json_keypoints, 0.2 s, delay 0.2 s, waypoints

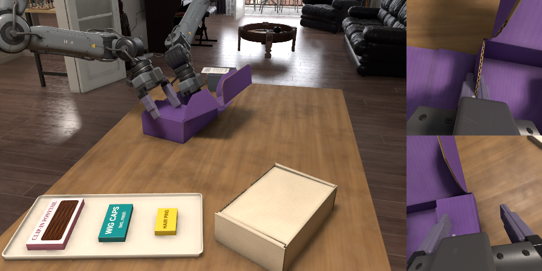R 298 -120 110, 58 -1 -81, -1 -100 0, 93. L 298 115 21, 52 0 -85, 1 -100 0, 6. Base. Camera 902 -964 552, -44 77 -46, 87 49 -1
{"right": {"points": [227.6, -118.8, 207.4, 298.2, -63.1, 109.8, 296.8, -176.5, 110.0]}, "left": {"points": [235.9, 114.9, 123.0, 298.4, 101.9, 20.5, 298.2, 128.4, 20.5]}, "base": [0.0, 0.0, 0.000]}

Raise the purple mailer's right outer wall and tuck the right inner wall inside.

{"right": {"points": [229.1, -116.2, 194.0, 297.3, -60.2, 94.9, 296.2, -173.7, 94.9]}, "left": {"points": [234.3, 117.7, 117.4, 295.9, 105.9, 14.6, 296.1, 125.9, 14.4]}, "base": [0.4, 0.0, 0.000]}
